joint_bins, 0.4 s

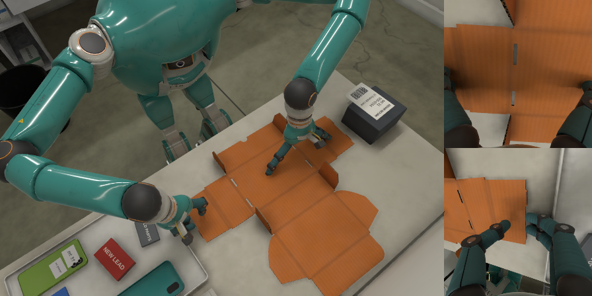R joints 99 79 -59 98 -74 78 -49, 548 -221 26, 0 34 -94, 2 -94 -34, 23, tips 0 -21 146, 12 20 147, -12 20 147. L joints 133 59 -101 106 -90 68 -15, 550 119 -2, 18 2 -98, 1 -100 -2, 126, tips 0 103 125, 12 -103 128, -12 -102 129. Torso joints 296. Base. Camera 820 -270 794, -45 24 -86, 55 84 -5

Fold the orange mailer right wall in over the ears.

130 119 126 130 122 126 138 28 128 128 128 128 128 128 128 128 128 128 128 128 128 128 128 128 255 128 127 128 128 128 128 128 128 128 128 128 128 128
